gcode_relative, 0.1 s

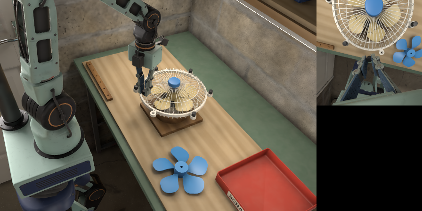R 355 75 227, 0 0 -100, 50 -86 0, 14. Base. Camera 7 -619 913, 36 61 -70, 88 -47 5

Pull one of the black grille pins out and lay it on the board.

G91 G1 X-5.6 Y22.7 Z-1.6 A0.0 B0.0 C0.0 S0.0
